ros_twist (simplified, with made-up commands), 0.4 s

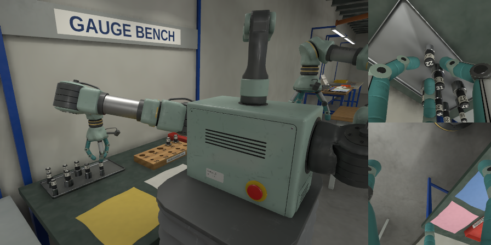R 453 -21 1181, 0 0 -100, 0 100 0, 142, tips 0 -82 147, 71 41 147, -71 41 147. L -35 690 956, 0 0 -100, -26 -97 0, 34, tips 0 25 147, 22 -13 147, -21 -13 146. Base. Camera -481 -213 1372, 73 63 -26, 65 -76 0

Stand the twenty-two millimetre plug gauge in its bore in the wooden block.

right_twist: {linear: {x: 0.000, y: 0.000, z: 0.000}, angular: {x: 0.00, y: 0.00, z: 0.00}}
right_gripper: {position: 0.142}
right_thumb: {thumb_x: 0.000, thumb_y: 0.000, thumb_z: 0.000}
right_index: {index_x: 0.000, index_y: 0.000, index_z: 0.000}
right_middle: {middle_x: 0.000, middle_y: 0.000, middle_z: 0.000}
left_twist: {linear: {x: 0.004, y: -0.002, z: -0.056}, angular: {x: 0.00, y: 0.00, z: 0.00}}
left_gripper: {position: 0.034}
left_thumb: {thumb_x: 0.000, thumb_y: 0.000, thumb_z: 0.000}
left_index: {index_x: 0.000, index_y: 0.000, index_z: 0.000}
left_middle: {middle_x: 0.000, middle_y: 0.000, middle_z: 0.000}
cmd_vel: {linear: {x: 0.000, y: 0.000}, angular: {z: 0.000}}
